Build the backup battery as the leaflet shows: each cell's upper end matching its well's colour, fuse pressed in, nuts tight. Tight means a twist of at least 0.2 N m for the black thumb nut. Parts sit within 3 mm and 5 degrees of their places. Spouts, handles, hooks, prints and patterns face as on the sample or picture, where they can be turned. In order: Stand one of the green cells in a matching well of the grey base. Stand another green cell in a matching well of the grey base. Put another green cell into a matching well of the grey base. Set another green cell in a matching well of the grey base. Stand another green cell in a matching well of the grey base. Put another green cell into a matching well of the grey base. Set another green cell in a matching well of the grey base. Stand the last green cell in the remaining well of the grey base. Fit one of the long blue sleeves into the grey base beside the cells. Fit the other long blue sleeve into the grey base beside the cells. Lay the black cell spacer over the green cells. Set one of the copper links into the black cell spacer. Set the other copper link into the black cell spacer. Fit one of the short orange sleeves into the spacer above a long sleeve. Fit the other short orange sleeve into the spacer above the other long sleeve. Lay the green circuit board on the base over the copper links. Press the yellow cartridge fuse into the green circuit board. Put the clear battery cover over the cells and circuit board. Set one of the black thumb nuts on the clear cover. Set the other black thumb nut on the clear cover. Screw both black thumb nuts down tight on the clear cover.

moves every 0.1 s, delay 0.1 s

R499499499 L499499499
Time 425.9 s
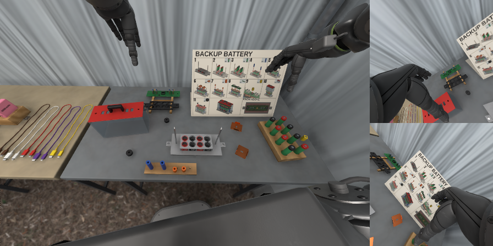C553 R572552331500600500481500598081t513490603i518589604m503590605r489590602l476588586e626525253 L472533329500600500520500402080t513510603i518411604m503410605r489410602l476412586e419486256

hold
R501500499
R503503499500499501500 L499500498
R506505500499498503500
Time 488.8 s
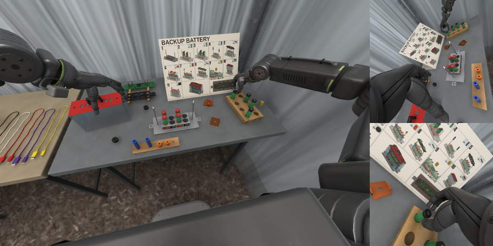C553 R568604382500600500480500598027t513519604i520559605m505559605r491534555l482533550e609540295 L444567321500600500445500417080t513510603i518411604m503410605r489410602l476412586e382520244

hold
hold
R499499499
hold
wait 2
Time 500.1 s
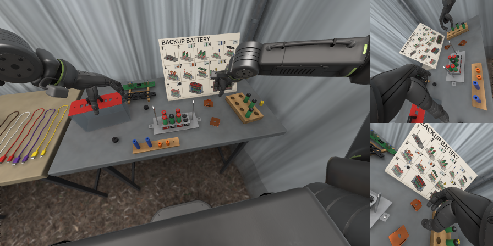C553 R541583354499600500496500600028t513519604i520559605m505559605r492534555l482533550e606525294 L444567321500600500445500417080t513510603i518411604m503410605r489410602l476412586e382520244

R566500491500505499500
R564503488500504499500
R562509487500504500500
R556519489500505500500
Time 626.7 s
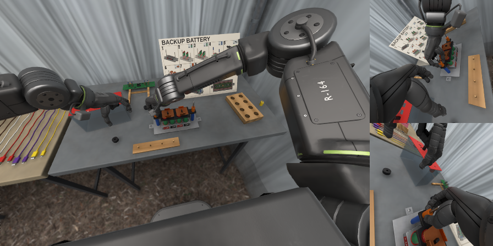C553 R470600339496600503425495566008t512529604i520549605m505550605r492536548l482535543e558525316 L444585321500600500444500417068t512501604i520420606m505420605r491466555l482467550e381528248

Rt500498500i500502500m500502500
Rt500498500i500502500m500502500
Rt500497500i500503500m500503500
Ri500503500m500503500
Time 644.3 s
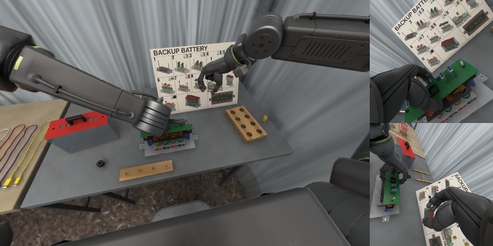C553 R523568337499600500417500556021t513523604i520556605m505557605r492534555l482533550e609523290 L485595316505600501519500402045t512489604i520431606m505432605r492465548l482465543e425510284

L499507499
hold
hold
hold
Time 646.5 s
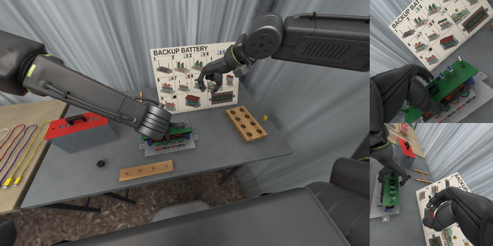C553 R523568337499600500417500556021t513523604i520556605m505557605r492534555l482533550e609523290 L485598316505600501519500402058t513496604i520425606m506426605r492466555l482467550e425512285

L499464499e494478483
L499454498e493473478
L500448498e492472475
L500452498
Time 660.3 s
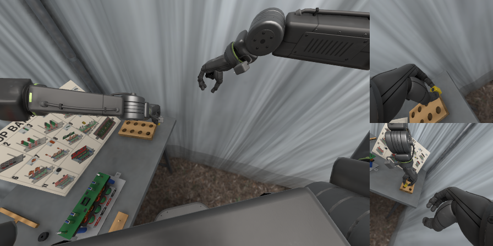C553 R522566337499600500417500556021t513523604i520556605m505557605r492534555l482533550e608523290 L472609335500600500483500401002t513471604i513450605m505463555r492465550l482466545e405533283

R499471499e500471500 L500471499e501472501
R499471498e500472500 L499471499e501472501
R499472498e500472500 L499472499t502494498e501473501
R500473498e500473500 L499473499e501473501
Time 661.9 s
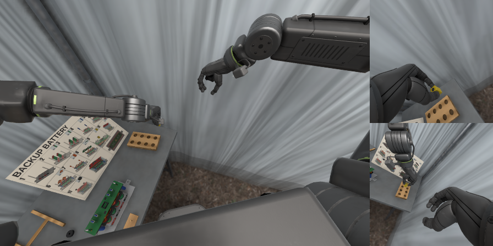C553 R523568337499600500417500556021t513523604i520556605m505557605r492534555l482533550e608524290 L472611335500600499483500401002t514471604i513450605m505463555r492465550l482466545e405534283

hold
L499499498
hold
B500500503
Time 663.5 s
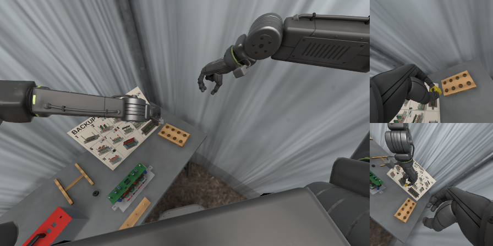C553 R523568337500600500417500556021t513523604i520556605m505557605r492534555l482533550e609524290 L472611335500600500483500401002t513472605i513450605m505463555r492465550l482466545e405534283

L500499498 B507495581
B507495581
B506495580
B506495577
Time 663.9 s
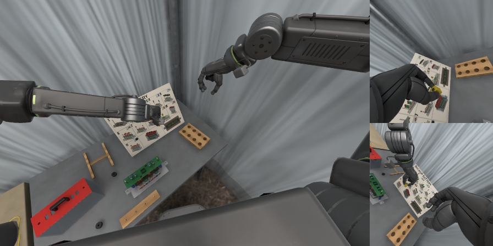C553 R523568337500600500417500556021t513523604i520556605m505557605r492534555l482533550e609524290 L472611335500600500483500401002t514472604i513450605m505463555r492465550l482466545e405534283

B506496574
Lt499494498 B506496569
B505496564
B504496558
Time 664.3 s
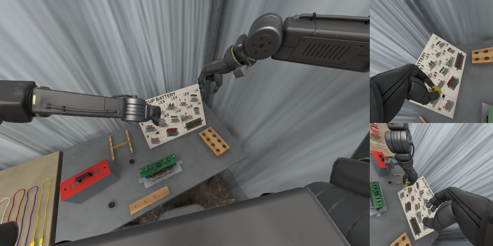C553 R523568337500600500417500556021t513523604i520556605m505557605r492534555l482533550e609524289 L472611335500600500483500401002t514472604i513450605m505463555r492465550l482466545e405534283

B504497551
B503497543
B503498534
B502498526
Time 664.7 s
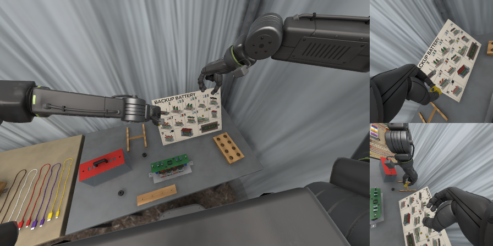C553 R523568337500600500417500556021t513523604i520556605m505557605r492534555l482533550e609524289 L472611335501600500483500401002t513472604i513450605m505463555r492465550l482466545e405534283

B501499517
B500500508
hold
hold
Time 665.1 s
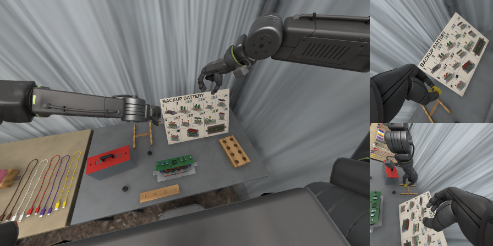C553 R523568337500600500417500556021t513523604i520556605m505557605r492534555l482533550e609524289 L472611334501600500483500401002t513472604i513450605m505463555r492465550l482466545e405534283

hold
hold
L502506494500498500500
L506514488500496500500
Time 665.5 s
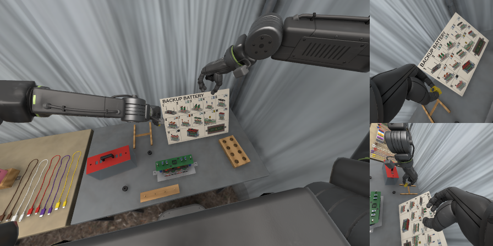C553 R523568337499600500417500556021t513523604i520556605m505557605r492534555l482533550e609524290 L472611335500600500483500401002t513472604i513450605m505463555r492465550l482466545e405534283

L512526478500492500500
L517537471500489500500
L520544465500487500500e522539517
L522548463501485500500t502494499e526544517
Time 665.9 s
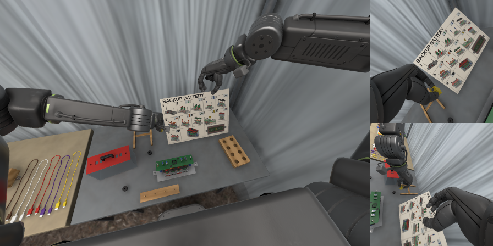C553 R523568337500600500417500556021t513523604i520556605m505557605r492534555l482533550e609524290 L475618329500600499490499400002t513472604i513450605m505463555r492465550l482466545e408540286

L522549461501485500500e531545516
L523550461501485500500e535547514
L522548462500486500500e539545511
L521546464500486500500e544533512
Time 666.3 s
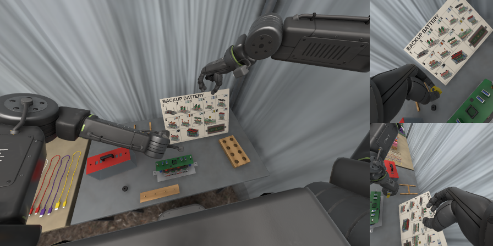C553 R523568337500600500417500556021t513523604i520556605m505557605r492534555l482533550e609524289 L483635317500600500507500400002t514472605i513450605m505463555r492465550l482466545e417555291

L516538472500490500500e541523509
L510529481500493500500e530514506
L504517490t500494498e517507503
hold
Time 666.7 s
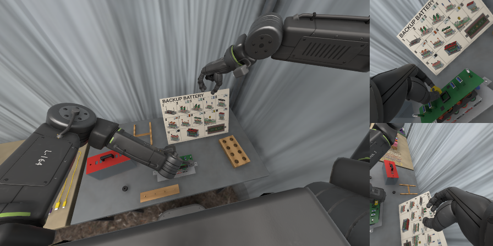C553 R523568337499600500417500556021t513523604i520556605m505557605r492534555l482533550e608524290 L488649307500600500520500402002t514472605i513450605m505463555r492465550l482466545e430565294

hold
hold
hold
hold
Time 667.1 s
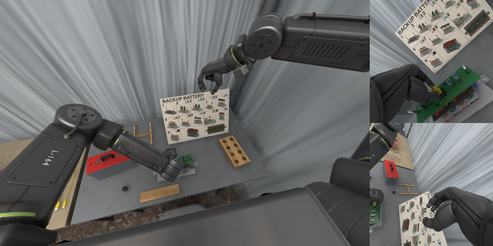C553 R523568337499600500417500556021t513523604i520556605m505557605r492534555l482533550e609523290 L489651306500600500522500402002t514472605i513450605m505463555r492465550l482466545e432565295

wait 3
L499501499501502500500t499491497i501509497r500499499l500500499
L499502499502504500500m500499499r500499498
L499503499i502510497m500499498l500499498
L499503499t501491498r499499498
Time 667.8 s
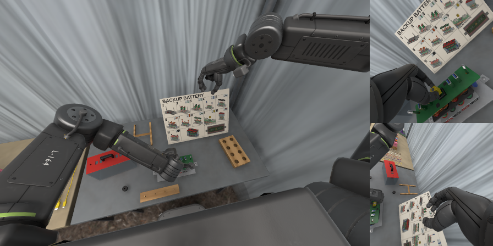C553 R523568337499600500417500556021t513523604i520556605m505557605r492534555l482533550e609523290 L489651307500600500520500402002t513471604i513450605m505463555r492465549l482466545e432565295

L499504499
L499504499
hold
L499502499
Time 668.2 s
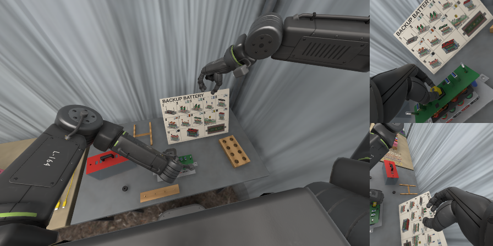C553 R523568337499600500417500556021t513523604i520556605m505557605r492534555l482533550e609524290 L489652307500600501518501402002t512471605i514450606m506462553r491464547l482465543e432566294

hold
hold
hold
L499501499t503485495i502514495
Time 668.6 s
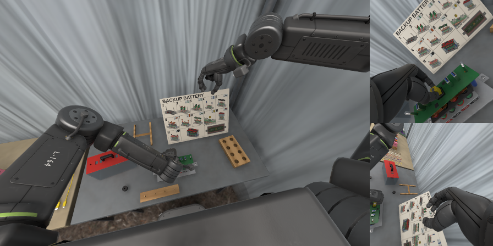C553 R523568337499600500417500556021t513523604i520556605m505557605r492534555l482533550e609524290 L489653307500600501518501402002t512471605i514451605m506462553r491464547l482465543e432567294

L499502499t504481492i503518492
Lt504480492i503518492
L500502499t503480492i502520491m500500499
L500502499
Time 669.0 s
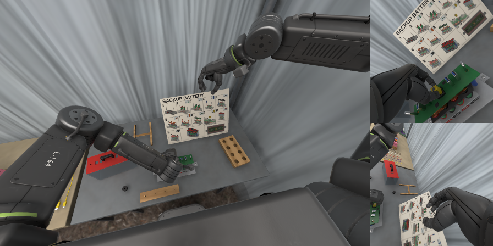C553 R523568337499600500417500556021t513523604i520556605m505557605r492534555l482533550e609524290 L489653307500600501518501402001t514471604i518451606m506462553r491464547l482465543e432567295

hold
L499502499
hold
hold
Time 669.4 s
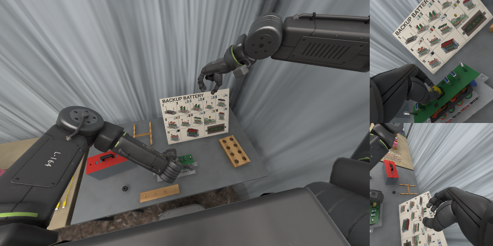C553 R523568337499600500417500556021t513523604i520556605m505557605r492534555l482533550e608524290 L489653307500600501518501402001t513471604i513451605m506462553r491464547l482465543e432567294

hold
hold
L499501499501500500500t504471486i506527486
L499502498502500499500t505467482i507531481
L498502498t505466482i507532481
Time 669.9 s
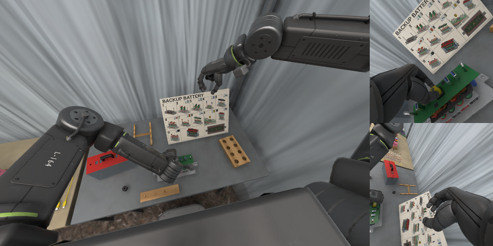C553 R523568337499600500417500556021t513523604i520556605m505557605r492534555l482533550e608524290 L489653307500600502518502402001t514471604i513451605m506462553r491464547l482465543e432567294

hold
L498503499501500498500
L498504499501500496500e491508495
L497504499501500495500
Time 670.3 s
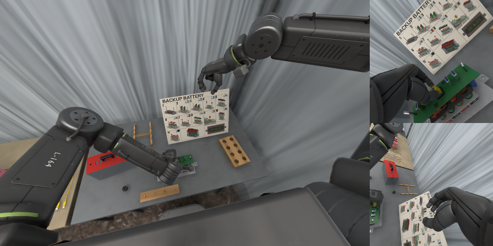C553 R523568337499600500417500556021t513523604i520556605m505557605r492534555l482533550e608524290 L489654307501600503518503402001t514470604i513451605m506462553r491464547l482465543e431568294

L497504499501500495500
L498505499500500499500
L500505499499500503500
L501505499499500507500e515500504
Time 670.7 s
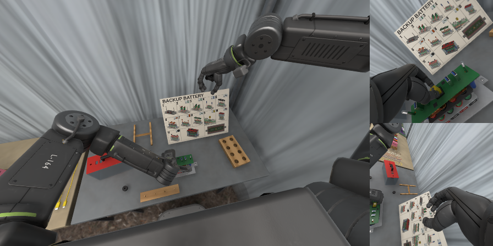C553 R523568337499600500417500556021t513523604i520556605m505557605r492534555l482533550e609524290 L488654307506600504518503402001t514470604i513451605m506462553r491464547l482465543e428569293

L502505500499500508500e520497506
L501505500e516497505
L500506499499500502500
L498505499500500499500
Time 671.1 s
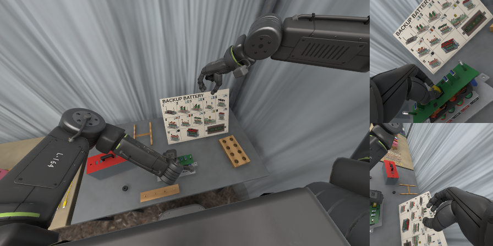C553 R523568337499600500417500556021t513523604i520556605m505557605r492534555l482533550e608524290 L489655307499600503518503402001t514470604i513451605m506462553r491464547l482465543e433568295

L497504499500500497500
hold
hold
L499503499500499499500
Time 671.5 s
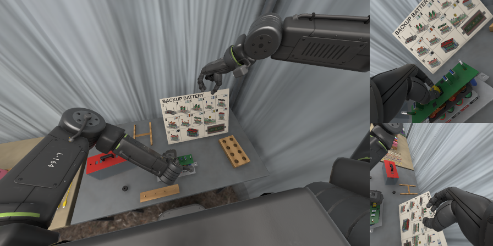C553 R522568337499600500417500556021t513523604i520556605m505557605r492534555l482533550e608524290 L489655307501600503518503402001t514470604i513451605m506462553r491464547l482465543e432568294

hold
hold
hold
L499502499
L499501499t503467482i507532480
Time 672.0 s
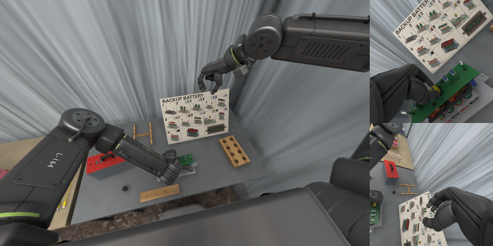C553 R523568337499600500417500556021t513523604i520556605m505557605r492534555l482533550e608524290 L489655307501600503518503402001t514470604i513451605m506462553r491464547l482465543e432569294

L499500499
hold
L498500499
hold
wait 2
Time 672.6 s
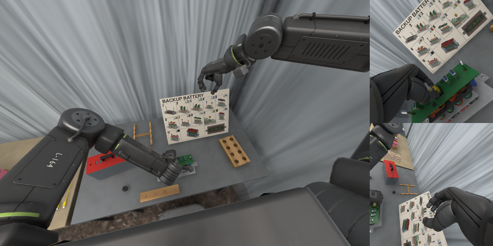C553 R523568337499600500417500556021t513523604i520556605m505557605r492534555l482533550e608524290 L489655307501600503518503402001t513470604i513451605m506462553r491464547l482465543e432568294

Lt501482493i503518492
Lt500499500i500501500
Lt500501500i499499500
Lt499501500i497499500
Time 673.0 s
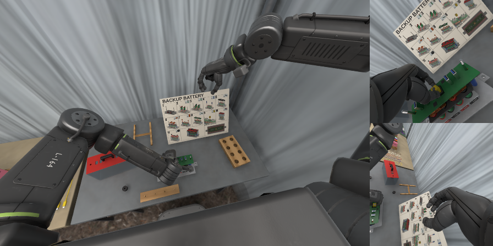C553 R523568337499600500417500556021t513523604i520556605m505557605r492534555l482533550e609524290 L488655307501600503519503402003t515472605i516450606m506462553r491464547l482465543e432568294

Lt499501499i499498499
Lt499502499i499498499
Lt499508499i499492499m500501504r500502502l500500501
Lt499507500i499494500r500500503l501502503
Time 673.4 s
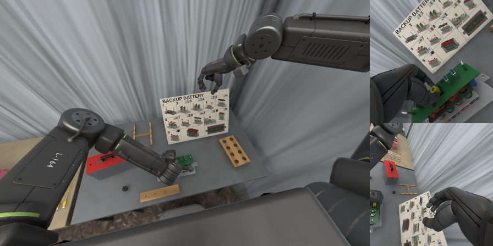C553 R523568337499600500417500556021t513523604i520556605m505557605r492534555l482533550e609524290 L488655307501600503519503402006t514474604i513448605m506462553r491464547l482465543e432569294

Lt499504500m500501507r500501505l501502505
Lr500501503l500501502
Lm500500502r500500502l500500501
Lm500500502r500500502l500500501
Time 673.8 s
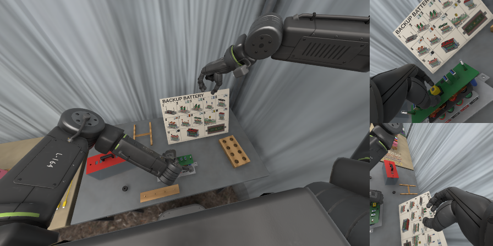C553 R523568337499600500417500556021t513523604i520556605m505557605r492534555l482533550e609524290 L488655307501600503519503402014t513479604i513442605m506464560r491465552l482467547e432569294

L500495499l501501502
L500487499
L499479499m500500502r500500501l500500501e498485503
L499476499l500500501e499478505
L499480498r500500501e501479505
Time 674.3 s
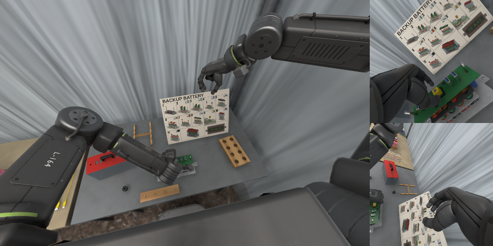C553 R523568337499600500417500556021t513523604i520556605m505557605r492534555l482533550e609524290 L489652307501600503519503402014t513479604i513442605m506464561r491465554l482468549e431566294

L499487498
Lr500501501
hold
hold
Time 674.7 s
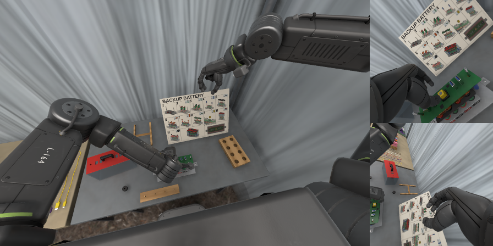C553 R523568337499600500417500556021t513523604i520556605m505557605r492534555l482533550e609524290 L488647306501600503518503402014t513479604i513442605m506464562r491466555l482468550e431561295

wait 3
Lt500501501i500499501
Lt500507502i501491502m499499510
Lt500518502i503481502m498488529
Lt500526499i506474499m498467539
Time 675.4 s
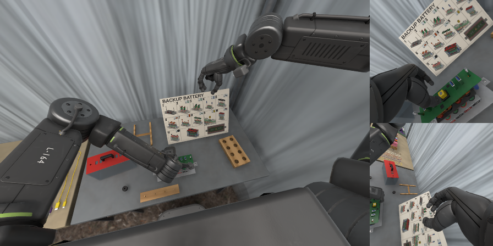C553 R523568337499600500417500556021t513523604i520556605m505557605r492534555l482533550e609524290 L488647307501600503519503402021t512484606i513436607m505464569r491466555l482468550e431561295

Lt500524497i505479497m500450530
Li504488497m501461513
Lm502476502
hold
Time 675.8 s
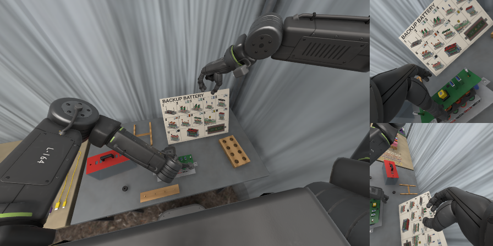C553 R523568337499600500417500556021t513523604i520556605m505557605r492534555l482533550e609524290 L488647307501600503519503402080t512510604i519412605m504417605r491466555l482468550e431561295

hold
L491499500t500495501i500506501m500508500
L481497500500499500500t500489501i500511501m500512500
L464495500500498500500t500486501i500511500m500512500e471487493
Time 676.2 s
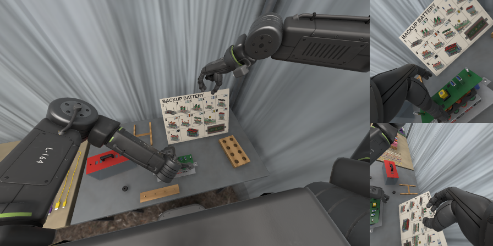C553 R523568337499600500417500556021t513523604i520556605m505557605r492534555l482533550e608524290 L487647307501600503519503402079t512508604i519416606m505416605r491466555l482468550e431561295

L450494501500497500500t500487500m500512500e459483488
L440493501500496500500t500488500i501507499m500512500e452479483
L435492501499496500500t500487500i501511500m500512500e447477477
L433492501499495500500t500489500i500512500m500505500e443481469
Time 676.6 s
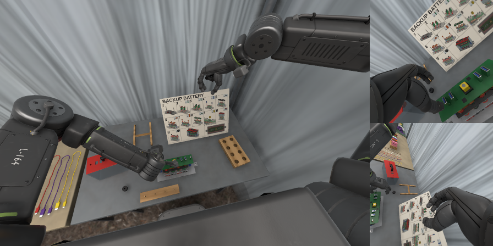C553 R523568337499600500417500556021t513523604i520556605m505557605r492534555l482533550e609524290 L471645307501600503522503402049t512491604i520428605m505431605r491466555l482468550e419556292

L433492501499495501500t500496500i500505500m500505500e435493456
L433492500499495501500t500497500i500505500m500504500e432501444
L433492500499496501500t500498500i500503500m500503500e434506434
L432492501500496500500t501486497i499509499m500507498r500500498l500499499e442506429
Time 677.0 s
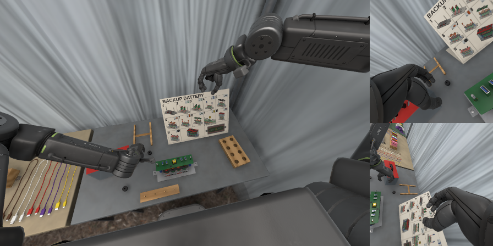C553 R523568337499600500417500556021t513523604i520556605m505557605r492534555l482533550e609524290 L449642308501600502527501404034t512484605i520437606m505438605r491466555l482468550e398552279

L432493501500496500500t500498500i500502500m500502500r501500500l500499500e452508427
L432492501500495501500t500502500i500499500m500499500r500500501e462508429
L432492501500495501500r500500501e471506433
L434492501500496501500e479502441
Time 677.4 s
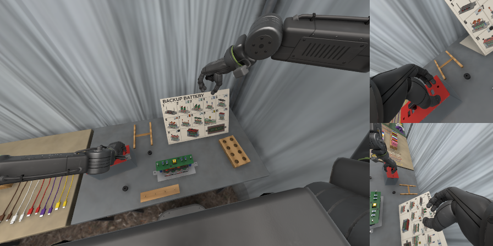C553 R523568337499600500417500556021t513523604i520556605m505557605r492534555l482533550e609524290 L427640309501600501532500405028t513480604i520440605m505440605r492466555l482467550e381555255

L438494501500496501500e486500452
L452499501e492497470
L468505500e497499486
L484506500500499500500e499500496
